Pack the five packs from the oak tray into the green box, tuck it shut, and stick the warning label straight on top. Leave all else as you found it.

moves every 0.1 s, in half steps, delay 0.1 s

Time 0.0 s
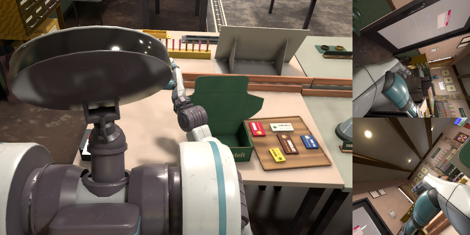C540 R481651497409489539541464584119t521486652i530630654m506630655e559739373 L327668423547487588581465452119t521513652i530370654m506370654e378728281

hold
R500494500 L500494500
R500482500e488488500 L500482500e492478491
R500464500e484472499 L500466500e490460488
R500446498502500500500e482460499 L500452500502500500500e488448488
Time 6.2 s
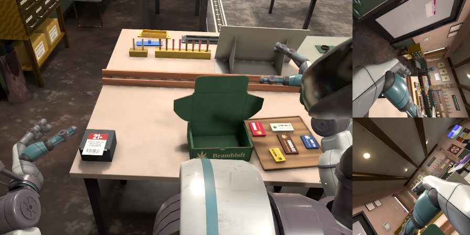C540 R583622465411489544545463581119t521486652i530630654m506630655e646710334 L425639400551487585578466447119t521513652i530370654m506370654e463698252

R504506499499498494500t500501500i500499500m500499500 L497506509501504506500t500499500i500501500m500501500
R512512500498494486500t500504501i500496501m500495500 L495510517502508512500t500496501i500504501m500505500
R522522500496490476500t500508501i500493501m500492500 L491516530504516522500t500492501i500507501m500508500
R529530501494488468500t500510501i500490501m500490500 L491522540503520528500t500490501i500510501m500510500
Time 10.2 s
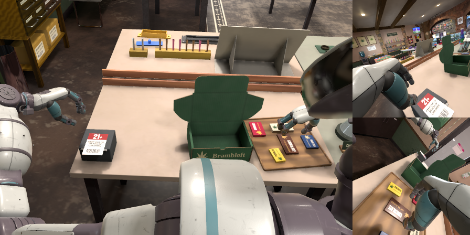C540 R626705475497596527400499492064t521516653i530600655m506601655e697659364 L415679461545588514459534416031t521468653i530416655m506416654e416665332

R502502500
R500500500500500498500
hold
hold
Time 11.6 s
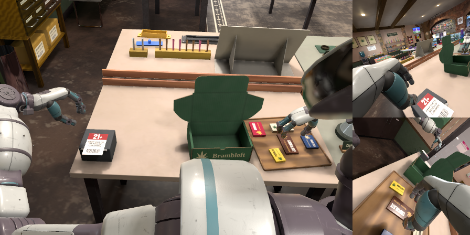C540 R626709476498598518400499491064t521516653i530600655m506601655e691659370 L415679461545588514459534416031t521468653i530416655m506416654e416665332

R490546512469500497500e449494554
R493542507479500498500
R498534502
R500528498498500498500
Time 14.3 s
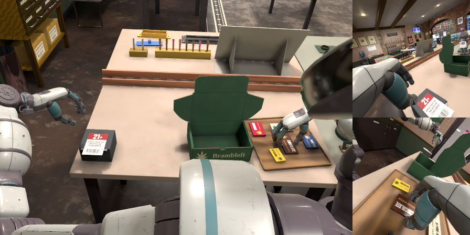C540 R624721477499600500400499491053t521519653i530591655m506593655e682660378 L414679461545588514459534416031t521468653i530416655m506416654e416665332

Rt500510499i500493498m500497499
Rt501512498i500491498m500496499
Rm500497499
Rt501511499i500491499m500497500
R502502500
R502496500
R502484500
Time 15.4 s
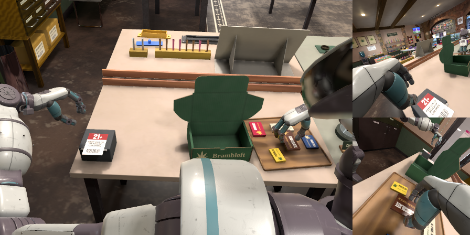C540 R622711476500600502400500491049t521521653i530590655m506591655e685658377 L415679461545588514459534416031t521468653i530416655m506416654e416665332

R430430472519500503500e526496477
R413440465521500504500e522502476
R407444466523500506500
R401452471519500505500
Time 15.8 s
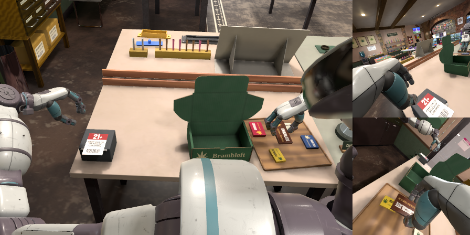C540 R607698471498599516400500492049t521521653i530590655m506591655e690658373 L415679461545588514459534416031t521468653i530416655m506416654e416665332

R396462476513500504500
R391474483507500503500
R389488491500500502500
R386500500492500499500
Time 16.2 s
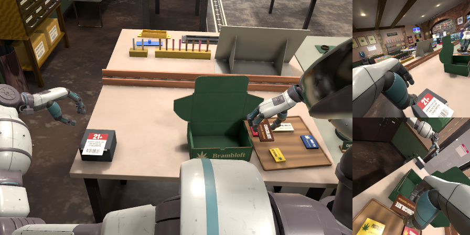C540 R585692467497598522400499492049t521521653i530590655m506591655e683660377 L415679461545588514459534416031t521468653i530416655m506416654e416665332

R388510508486500498500e417502559
R392518511481500497500
R405520513481500497500
R425518511486500498500
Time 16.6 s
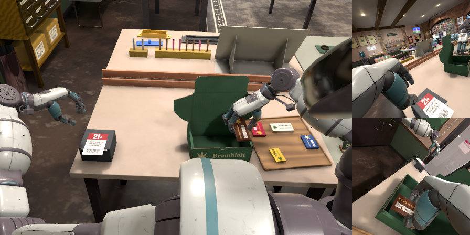C540 R564695469499599510400500492049t521521653i530590655m506591655e665661389 L414680461545588514459534416031t521468653i530416655m506416654e416665332

R453512508492500499500
R474506503496502499500
R490502502498502500500
R496500501
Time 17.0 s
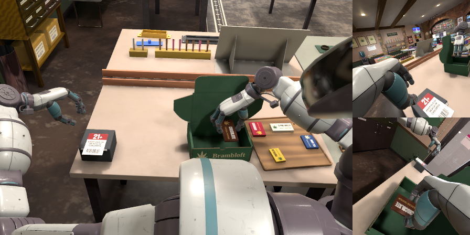C540 R557697469500600505400500493049t521521653i530590655m506591655e658661392 L415679461545588514459534416031t521468653i530416655m506416654e416665332

hold
hold
hold
hold
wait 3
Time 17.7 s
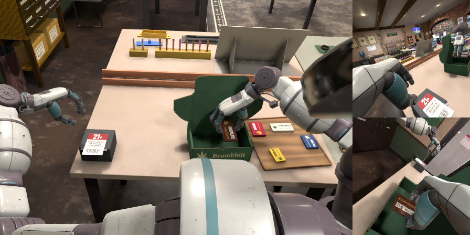C540 R557697470500600505400500493049t521521653i530590655m506591655e658661392 L415679461545588514459534416031t521468653i530416655m506416654e416665332

hold
R500510498
R500524498
R500546498t502512499m500497499
R498562500
R498576500500502500500
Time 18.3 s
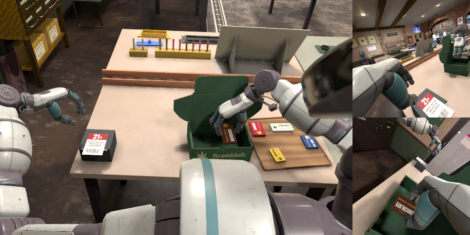C540 R556703469500600505400500493049t522521654i530590655m506591655e657664390 L415679461545588514459534416031t521468653i530416655m506416654e416665332

R498578500
R500570498e494520487
R498556500e494514491
R500538500
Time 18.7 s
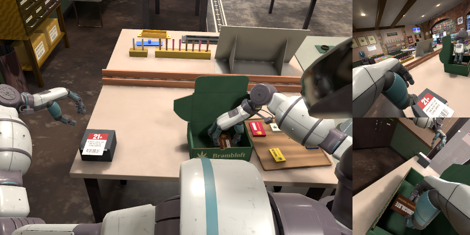C540 R556718469500600505400500493049t522521654i530590655m506591654e655669388 L415679461545588514459534416031t521468653i530416655m506416654e416664332

R500524500
R500510500
hold
hold
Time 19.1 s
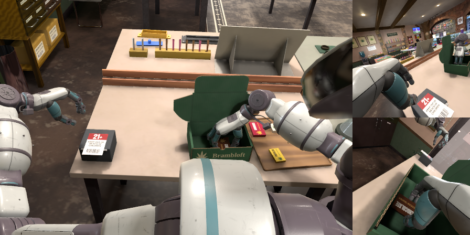C540 R556721469499600505400499493049t522521654i530590655m506591654e655670387 L415679461545588514459534416031t521468653i530416655m506416654e416665332

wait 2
R502506500t501506499i500496499m500499499
Rt500501500i500499500m500500501
R502504500t500499500i500501500m500501500
Rm500501500
R502502500t500499500i500502500m500502500
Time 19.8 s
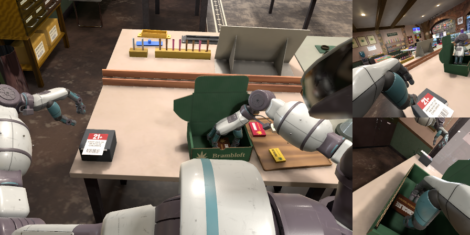C540 R556721469499600505400499493052t522519654i530591655m506592654e655670387 L415679461545588514459534416031t521468653i530416655m506416654e416665332

Rm500502500
R500498500t500495500i500506500m500505500
R500494500t500493500i500512500m500508500
R500484502t500492500i500517500m500510500
R500468502t500491500m500511500
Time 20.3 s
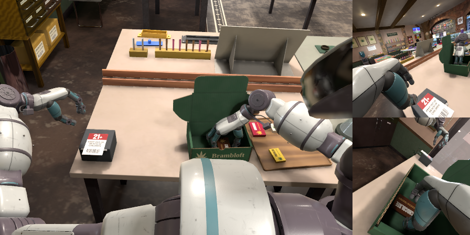C540 R556720469499600505400500494069t521512654i530603655m506600655e655669387 L415679461545588514459534416031t521468653i530416655m506416654e416665332

R500442500t500491500i500509500m500511500
R500418500500502500500t500490500i500507500m500511500
R506402497500504500500t500492500i500506500m500509500
R517402493504506501500t500496500
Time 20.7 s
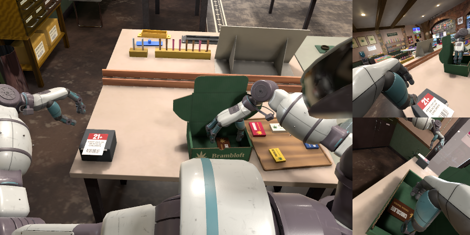C540 R556705469499600506400500495093t521501654i530614655m506614655e658665389 L414679461545588514459534416031t521468653i530416655m506416654e416665332

R551432477511512506500e578490470
R581466463520522511500e613510429
R602494454522528512500
R598498458522530512500
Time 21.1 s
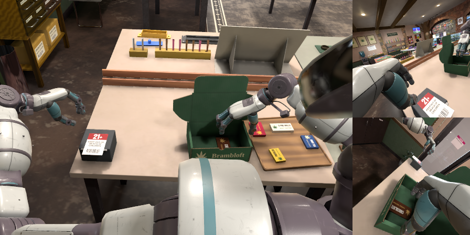C540 R570695464496598518400494508095t521500654i530615655m506616655e677665378 L415680461545588514459534416031t521468653i530416655m506416654e416665332

R590504470516532511500
R576504485512534512500
R569502498508536513500
R562504505506538511500
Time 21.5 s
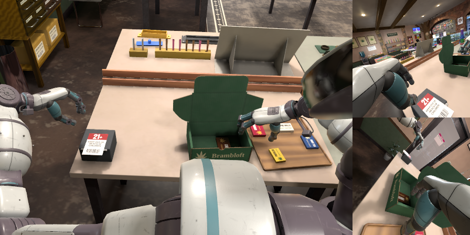C540 R586695461493596529406484530095t521500654i530615655m506616655e693668360 L414679461545588514459534416031t521468653i530416655m506416654e416665332

R559502512502538512500
R553500515500538512500
R548500520498538511500
R543502523498538511500
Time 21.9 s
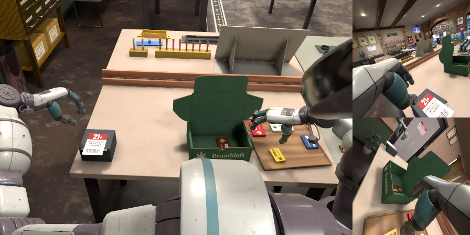C540 R597696464493595531419477554095t521500654i530615655m506616655e698670351 L415679461545588514459534416031t521468653i530416655m506416654e416665332

R539502528496538511500
R538502530494538511500
R532504533494538509500
R529506538492538510500
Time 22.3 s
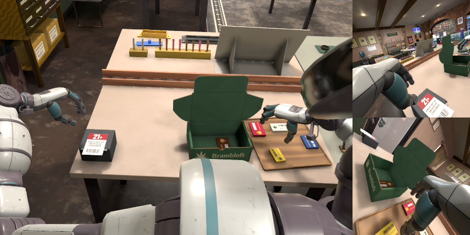C540 R605696469493596528438474574095t521500654i530615655m506616655e696674348 L415679461545588514459534416031t521468653i530416655m506416654e416665332

R522508543489538508500
R517508548489538508500
R507510552487538506500
R502514557485536507500
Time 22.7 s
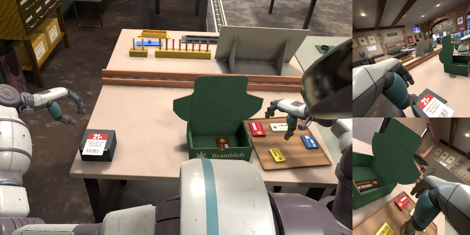C540 R609698478493597521462478590095t521500654i530615655m506616655e687680352 L415679461545588514459534416031t521468653i530416655m506416654e416665332

R491516565481534505500
R482520570478532504500
R472522574476530504500
R470522572478526504500
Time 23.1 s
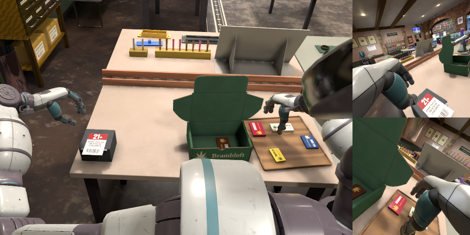C540 R606702491492599508484491598095t521500654i530615655m506616655e673681365 L415679461545588514459534416031t521468653i530416655m506416654e416665332

R473518555484518501500
R482510536490512500500
R491504516
R495502507498502500500
